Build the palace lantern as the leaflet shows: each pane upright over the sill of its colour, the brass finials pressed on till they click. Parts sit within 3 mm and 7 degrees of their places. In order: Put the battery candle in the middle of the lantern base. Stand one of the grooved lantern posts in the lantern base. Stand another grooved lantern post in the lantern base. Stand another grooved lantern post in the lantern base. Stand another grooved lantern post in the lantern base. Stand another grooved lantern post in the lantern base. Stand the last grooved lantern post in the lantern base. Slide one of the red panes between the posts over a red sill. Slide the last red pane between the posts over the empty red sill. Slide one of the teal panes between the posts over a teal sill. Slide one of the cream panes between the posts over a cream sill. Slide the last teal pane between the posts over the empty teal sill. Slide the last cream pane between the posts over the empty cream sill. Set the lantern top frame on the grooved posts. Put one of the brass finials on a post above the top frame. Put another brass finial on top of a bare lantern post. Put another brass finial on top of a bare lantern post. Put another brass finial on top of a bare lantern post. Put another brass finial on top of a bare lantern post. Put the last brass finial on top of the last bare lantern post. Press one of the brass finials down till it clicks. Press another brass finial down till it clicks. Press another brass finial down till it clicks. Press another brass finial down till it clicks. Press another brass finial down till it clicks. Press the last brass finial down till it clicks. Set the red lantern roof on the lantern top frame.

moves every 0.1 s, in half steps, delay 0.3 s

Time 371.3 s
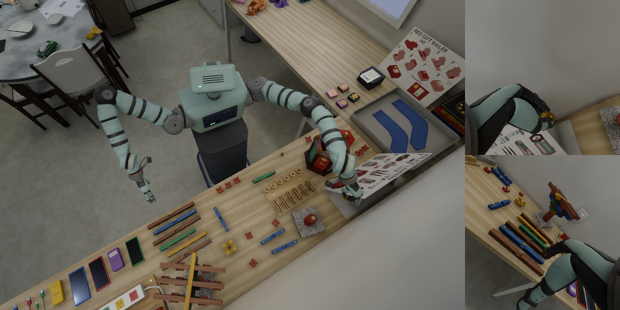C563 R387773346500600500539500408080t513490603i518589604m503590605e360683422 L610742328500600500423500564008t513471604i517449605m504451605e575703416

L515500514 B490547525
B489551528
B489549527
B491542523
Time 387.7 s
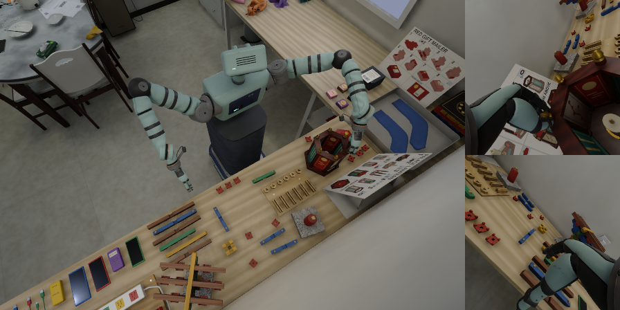C563 R430773359500600500550500414080t513490603i518589604m503590605e394683429 L634762394502600497506503600008t513471605i518450605m503451605e623707489

Lt500505500i500494500m500494500
hold
Li500497500
Lt500502500
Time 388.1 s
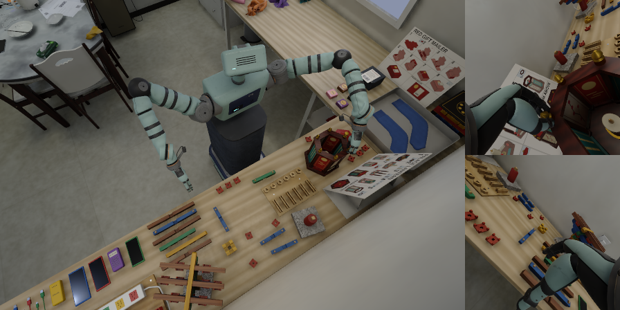C563 R430773359500600500550500414080t513490603i518589604m503590605e394683429 L634762394502600497506503600013t513473605i518448605m503448605e623707489

hold
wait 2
L499480502502500501500
L499462502504500502500
L497456501504500502500
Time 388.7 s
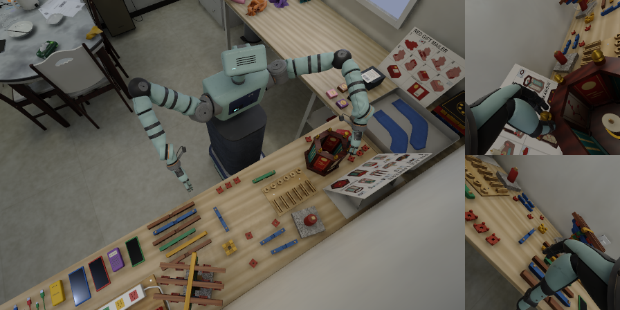C563 R430773359500600500550500414080t513490603i518589604m503590605e394683429 L634762394502600497506503600022t513478605i518443605m503443605e623707489

L497458501e493482492
L499472502502500501500
hold
hold
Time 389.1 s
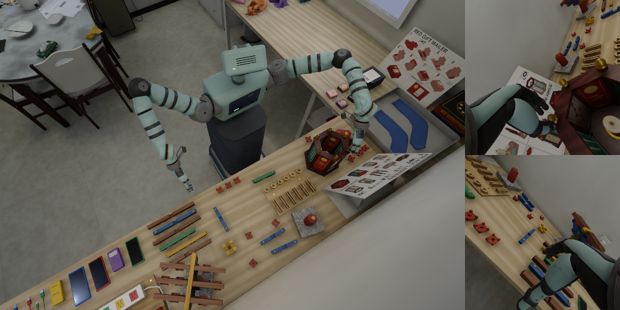C563 R431773359500600500550500414080t513490603i518589604m503590605e394683429 L634756394501600499506501600022t513478605i518443605m503443605e623705489

Lt500496500i500502500m501503500
Lt500494500i500504500m501505500
Li500504500m500505500
Lt500495500i500505500m500505500
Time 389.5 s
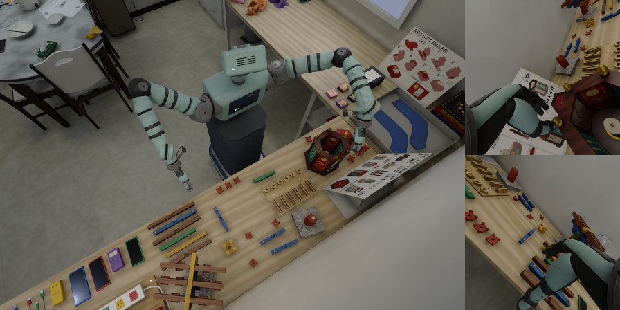C563 R430773359500600500550500414080t513490603i518589604m503590605e394683430 L634753394500600500506500600022t513478605i518444605m503443605e622703488

Lt500495500i500505500m500505500
Lt500495500i500505500m500506500
Lt500495500i500505500m500506500
Lt500495500i500505500m500506500
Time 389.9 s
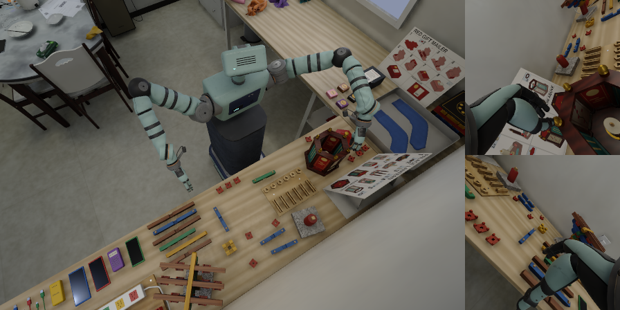C563 R430773359500600500550500414080t513490603i518589604m503590605e394683430 L634753394500600500506500600010t513471605i518449605m504449606e622703488

Lt500495500i500505500m500505500
Lt500497499i499502499m500501499
Lt500493498i499505499m500503499
hold
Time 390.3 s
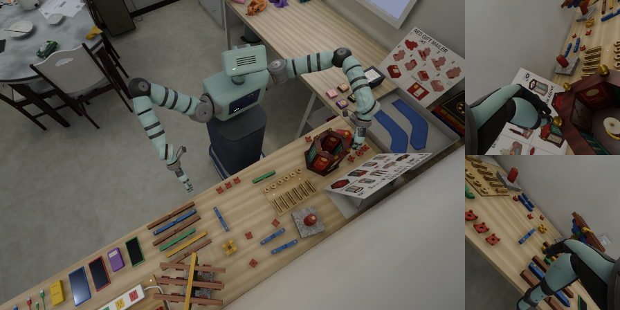C563 R430773359500600500550500414080t513490603i518589604m503590605e394683430 L634753394500600500506500600000t513466605i518454606m504456606e622703488

Lt500495499i500504499
Lt500496499
Lt500497499i500503499m500501499
hold
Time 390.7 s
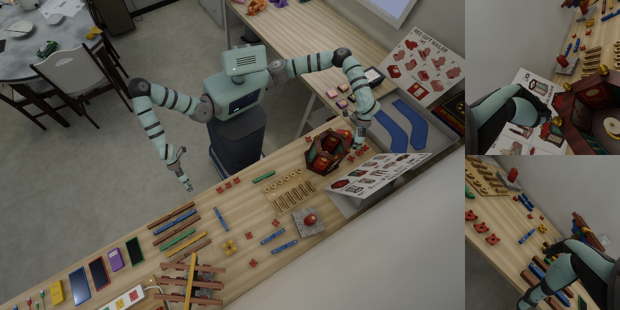C563 R430773359500600500550500414080t513490603i518589604m503590605e394683430 L634753394500600500506500600000t513464605i518456606m503458605e622703488

hold
Lt501496499
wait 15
L499514502
L499528502
L499526502
L499520502
L499518502t500493498i499505498m500502500
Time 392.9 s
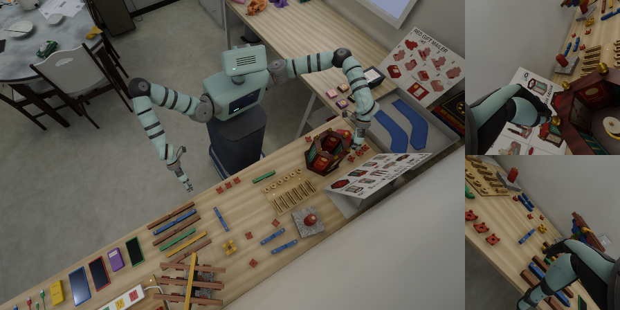C563 R430773359500600500550500414080t513490603i518589604m503590605e394683430 L634756394500600500506500600000t513464605i518456606m503458605e622704488

L499524502
L502524501
hold
hold
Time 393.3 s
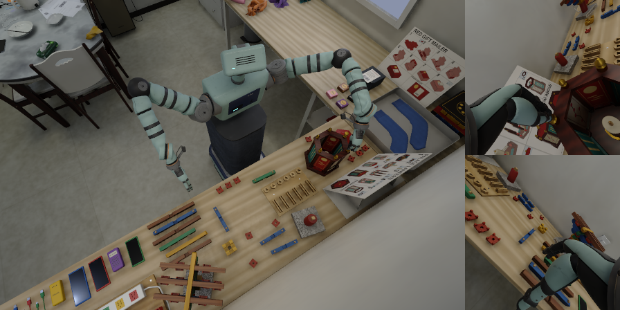C563 R430773359500600500550500414080t513490603i518589604m503590605e394683430 L633758394500600499506501600000t513463605i518457606m503460604e623705488

hold
L504504502
L503486508
L503478538
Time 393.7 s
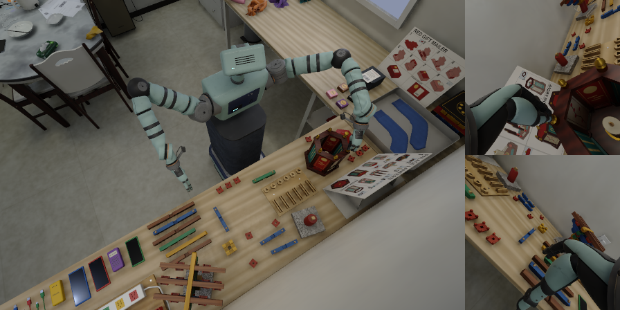C563 R430773359500600500550500414080t513490603i518589604m503590605e394683429 L633758394501600499506501600000t513464605i518457606m503461604e623706487

L498474573t501498499i500503499m500499500
L496480592
L496490588t501497499m500500499
L499508555t500496499i500504499
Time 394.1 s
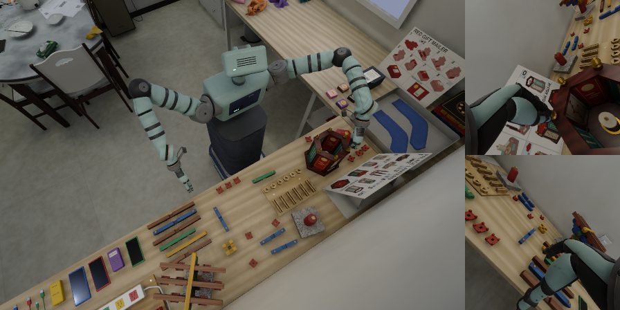C563 R431773358500600501550501414080t513490603i518589604m503590605e394683429 L634756399500600500506500600000t512463605i518456606m503459605e623705491

L500522522t500495499
L500522504
L499518502t501497499i499503499
L498520504
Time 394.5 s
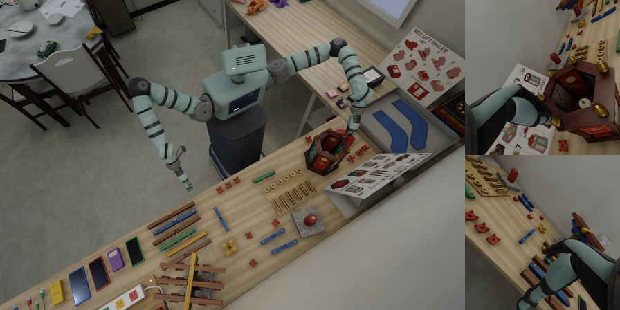C563 R430773359500600500550500414080t513490603i518589604m503590605e394683430 L633756414500600499506501600000t512463605i518456606m503459605e622706507

L501522503
L504522502t500494498i499506498m500502500
hold
hold
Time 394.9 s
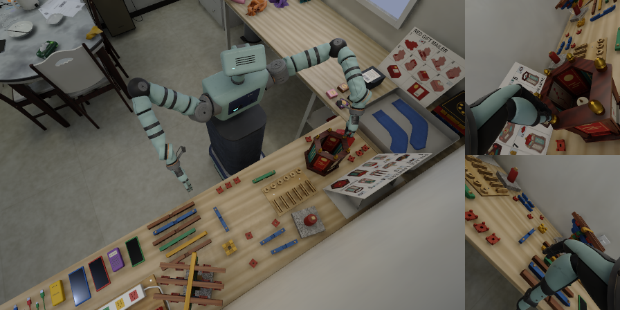C563 R430773359500600500550500414080t513490603i518589604m503590605e394683429 L633759414501600499506501600000t513463605i518455606m503459604e622707508

L504522502
hold
hold
L504502502
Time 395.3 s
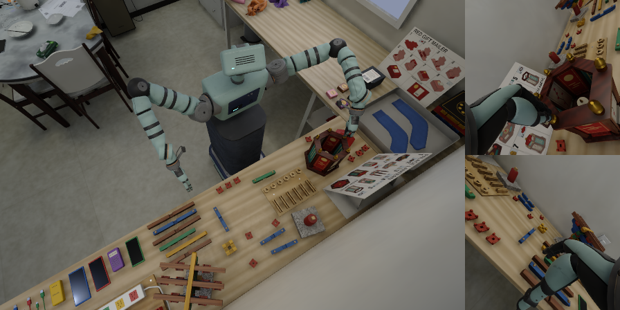C563 R430773359500600500550500414080t513490603i518589604m503590605e394683429 L633759414501600499506501600000t513462604i518455606m503460604e622707507

L499484506
L471476521m501501500
L438474538t501498499i500503499m501499500
L424480547
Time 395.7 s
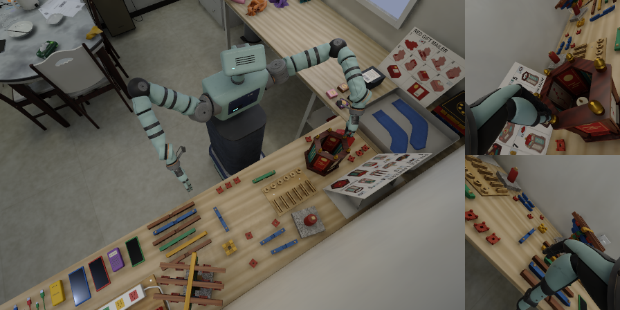C563 R430773359500600500550500414080t513490603i518589604m503590605e394683429 L633758414500600500506500600000t512462604i518456606m503460605e622707507

L428492544i500503499
L452510527t500496499i499504499m500501500
L478522511t500495498i499505498
L494522504
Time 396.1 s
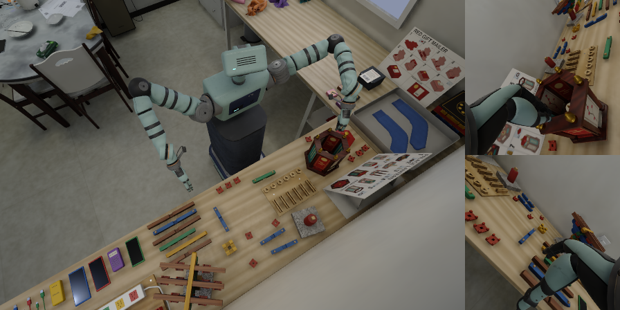C563 R430773359500600500550500414080t513490603i518589604m503590605e394683430 L621754421501600500506500600000t513463605i518456606m504459605e620707516

L499518502t500498499i500502499m499500500
L499518502t501497499i500502499m500499500
L499522502t501492498i500504498m500501500
L502522501
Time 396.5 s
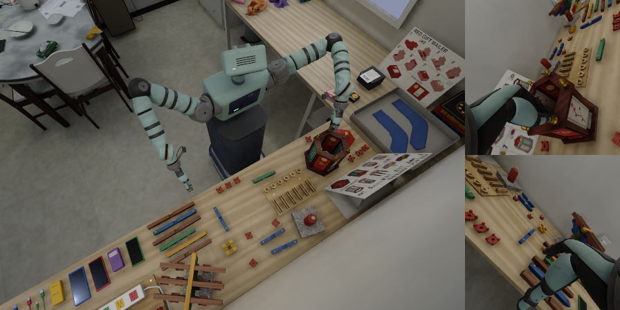C563 R430773359500600500550500414080t513490603i518589604m503590605e394683429 L616758424500600500506500600000t512464604i518458605m504460604e619707520

hold
hold
L504502502
L498484499
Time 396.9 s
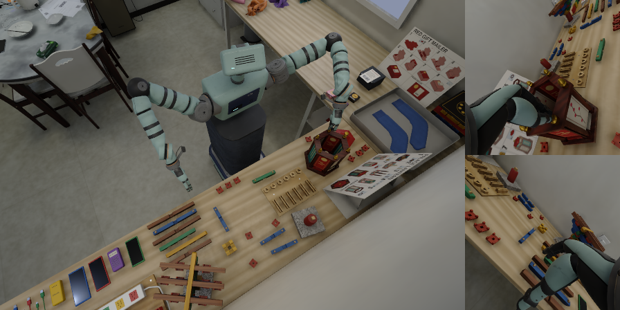C563 R430773359500600500550500414080t513490603i518589604m503590605e394683429 L616759424501600499506501600000t512465605i518458605m503461604e619707519

L471476483i499502499
L439476469t501500500i500498501m500498501e504478462
L424482464e504472453
L428492465t501498499m500499500
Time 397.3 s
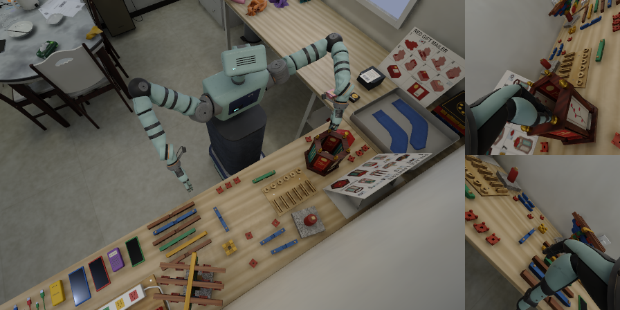C563 R431773359500600500550501414080t513490603i518589604m503590605e394683429 L615757423500600500506500600000t512463605i518460605m503460605e619707519

L454510476i500501499
L480522490t501497499i499502499
L495522497t501495499i499504499m500501500
L499516502
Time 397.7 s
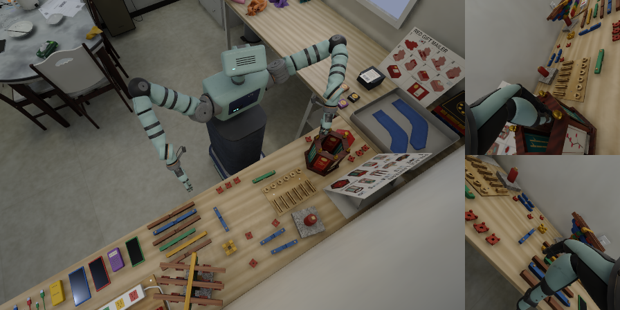C563 R430773359500600500550500414080t513490603i518589604m503590605e394683430 L600755415501600500506500600000t512464605i518457606m503459605e620703510

L501518503m500501500
L502524501t501493498i499506498m500503500
hold
L505522503
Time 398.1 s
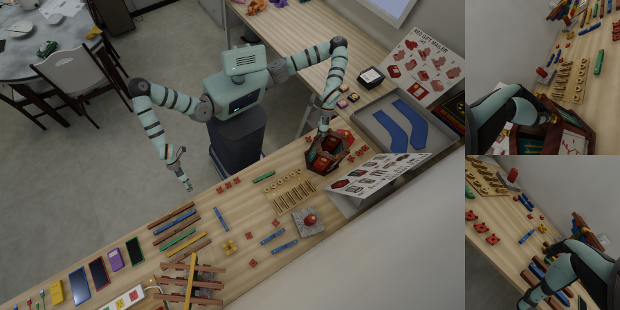C563 R430773359500600500550500414080t513490603i518589604m503590605e394683430 L599758414500600499506500600000t512463605i518456606m503460605e621703507

hold
L505522503
L505520503
L505504503
L505486496
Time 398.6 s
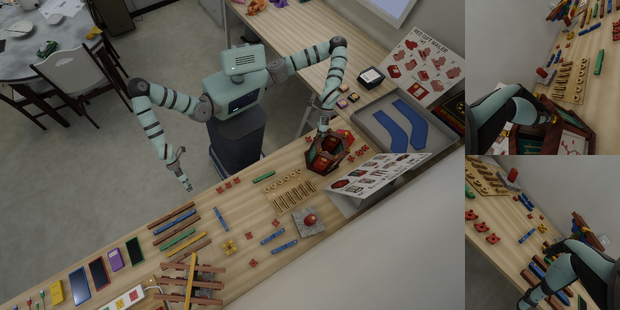C563 R430773359500600500550500414080t513490603i518589604m503590605e394683429 L598758414501600499506501600000t512463605i518456606m503461605e621703506

L505478464
L501476433t501500500i500501500m501498500
L497484422
L497494427
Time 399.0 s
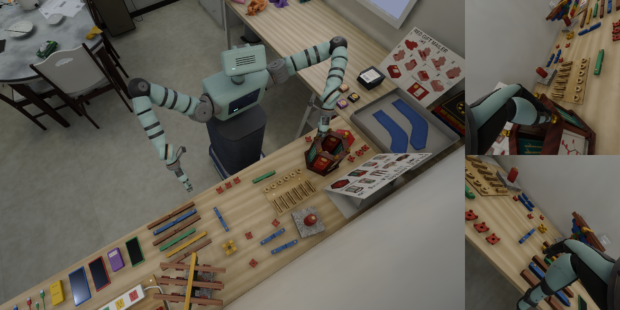C563 R430773359500600500550500414080t513490603i518589604m503590605e394683429 L599758413500600500506500600000t512463605i517457606m503460606e621703506

L500508453t501498499i500502499
L501520480e498500474
L502520496
L500516500
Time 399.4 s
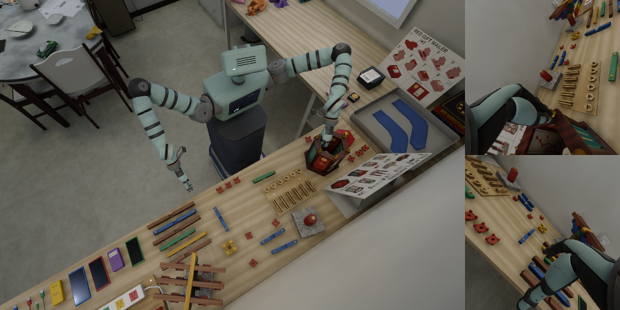C563 R430773358500600500550500414080t513490603i518589604m503590605e394683430 L599755397500600501507499600000t512464605i518457606m504459605e621700490

L501518503t501491498i500503499m500503500
L501524503t501490498m500502500
hold
hold
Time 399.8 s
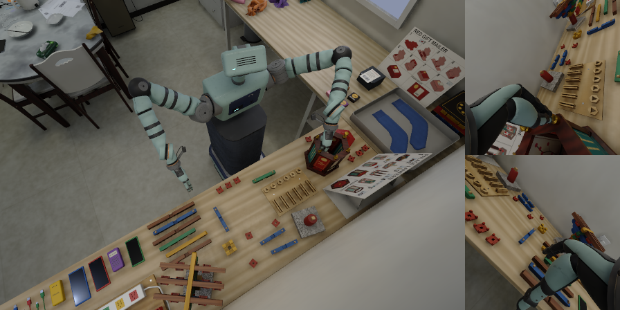C563 R430773359500600500550500414080t513490603i518589604m503590605e394683430 L599758394500600500506500600000t512465605i518459605m504460604e620700486

hold
L505522503
hold
hold
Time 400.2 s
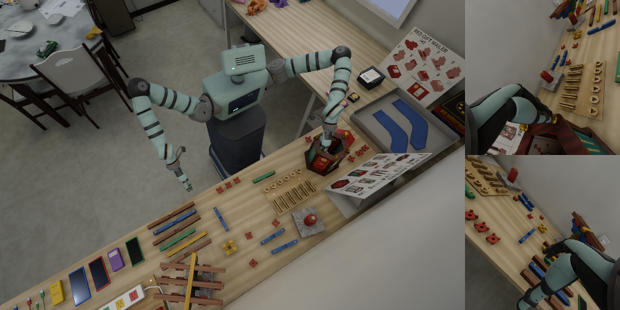C563 R430773359500600500550500414080t513490603i518589604m503590605e394683429 L598758393500600499506501600000t512465606i518458605m504461605e620700486

hold
L505504503
L511486501
L535478484
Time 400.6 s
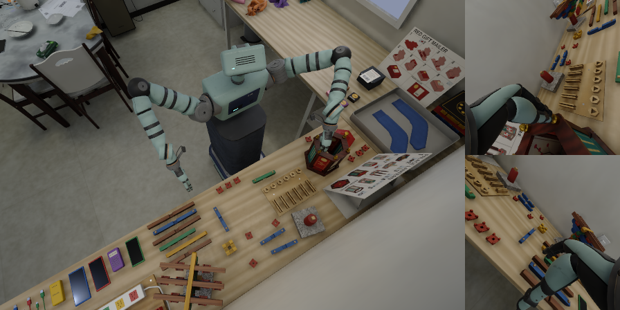C563 R430773359500600500550500414080t513490603i518589604m503590605e394683429 L598758393500600499506501600000t512464606i518458605m504461605e620700486

L560474470t501497499i499500500m500498500
L569482466t501499499
L566496467
L545512478i500502499
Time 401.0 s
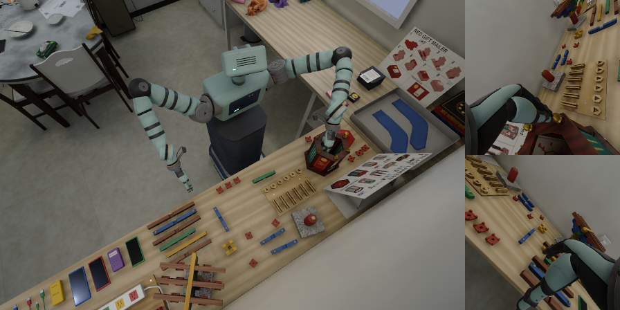C563 R431773358500600500550501414080t513490603i518589604m503590605e394683430 L602756391500600500506500600000t512464605i518458605m504460605e620700486

L521522490t501497499
L505520498
L499516502t501491497i499505498m500503499
L498520504t501489498m500505500
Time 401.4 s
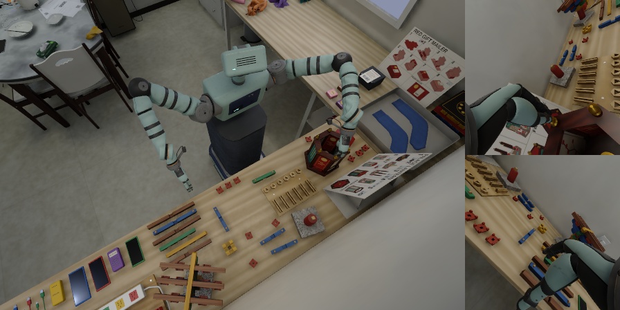C563 R430773359500600500550500414080t513490603i518589604m503590605e394683430 L616757384500600500507500600000t512465605i518458605m504459605e621705480

L501524503m500504500
L502526501
L504526500
hold
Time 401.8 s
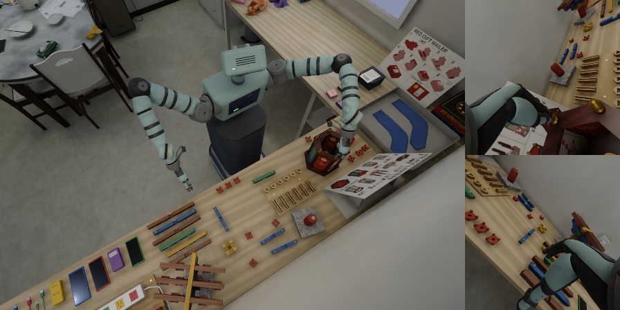C563 R430773359500600500550500414080t513490603i518589604m503590605e394683430 L616758384500600499506501600000t512465606i517460605m503461605e621705480

hold
L503510504e498496499
L503496504e496490498
L503482504
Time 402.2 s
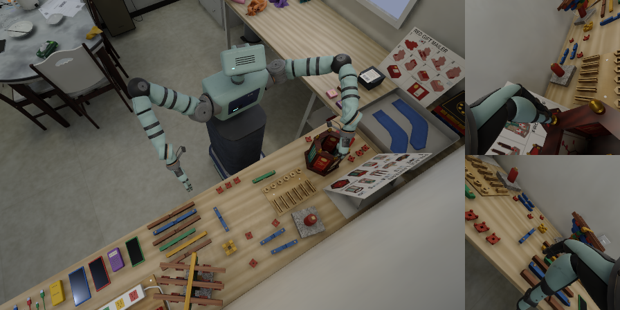C563 R430773359500600500550500414080t513490603i518589604m503590605e394683429 L616758383500600499506501600000t512466606i517460605m503463605e621706479

L500472504t502488497m500502499
L496476507t501498499i500499501m500497500
hold
hold
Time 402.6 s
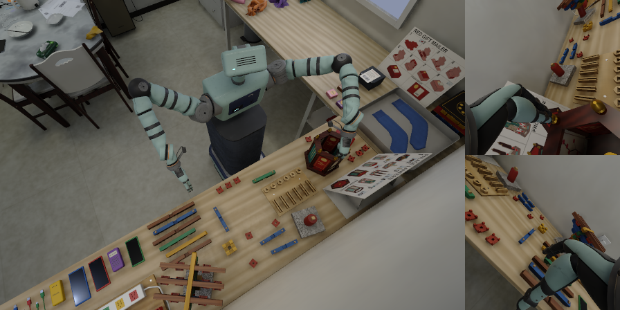C563 R431773358500600500550501414080t513490603i518589604m503590605e394683429 L617757383500600500506500600000t512465606i517460605m503462606e621704479

hold
hold
Lt501497499
hold
